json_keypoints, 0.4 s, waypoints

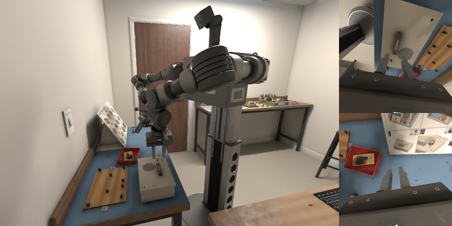R 412 -332 109, 56 -7 -82, -12 -99 0, 20. L 469 86 143, -6 -20 -98, 94 -34 1, 34. Base. Camera 762 638 518, -52 -81 -27, -84 54 0
{"right": {"points": [344.9, -322.9, 207.4, 414.7, -311.9, 108.5, 409.9, -351.4, 108.7]}, "left": {"points": [476.3, 109.9, 260.7, 494.4, 77.2, 143.5, 443.3, 95.4, 143.1]}, "base": [0.0, 0.0, 0.000]}

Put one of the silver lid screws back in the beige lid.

{"right": {"points": [295.3, -458.0, 173.0, 365.9, -469.2, 74.6, 349.5, -505.5, 75.1]}, "left": {"points": [475.9, 109.9, 261.3, 494.0, 77.3, 144.0, 442.9, 95.5, 143.6]}}
